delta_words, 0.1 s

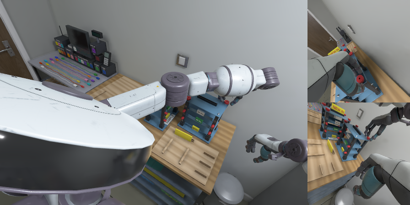R 522 694 415, 0 100 1, -3 -1 100, 31, tips 22 32 153, 33 84 154, 9 83 154. L 469 617 719, 0 100 0, 74 0 -67, 34, tips 22 -30 153, 34 -85 155, 9 -85 154. Base. Camera 890, 3 67 74, 100 -5 0

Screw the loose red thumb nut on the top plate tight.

R right 0 close 1t500500500i500500500m500500500 L right 1 down 3 away 1 close 8t500494500i500505500m500505500 B500500500
